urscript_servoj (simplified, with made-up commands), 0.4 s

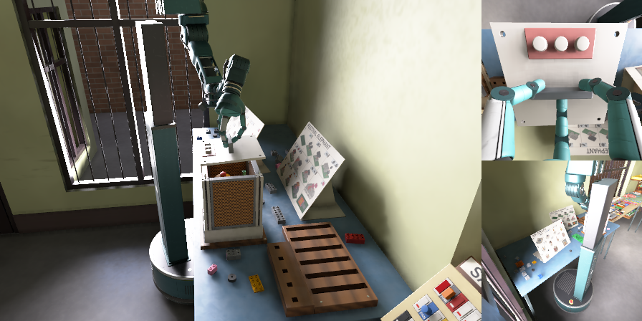R joints 89 49 83 -28 -100 -147, 39 -549 1129, 0 0 -100, 71 71 0, 42, tips 0 -40 152, 35 20 153, -7 4 150. Torso joints 777. Base. Camera -323 -1527 1565, 34 83 -44, 93 -38 -1
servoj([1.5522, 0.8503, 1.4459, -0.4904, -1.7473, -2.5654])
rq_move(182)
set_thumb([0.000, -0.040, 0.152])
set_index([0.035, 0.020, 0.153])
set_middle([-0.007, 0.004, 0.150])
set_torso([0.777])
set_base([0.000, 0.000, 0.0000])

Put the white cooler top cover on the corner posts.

servoj([1.5507, 0.8645, 1.4558, -0.4944, -1.7683, -2.5761])
rq_move(209)
set_thumb([0.000, -0.037, 0.152])
set_index([0.032, 0.019, 0.152])
set_middle([0.007, -0.003, 0.141])
set_torso([0.747])
set_base([0.000, 0.000, 0.0001])
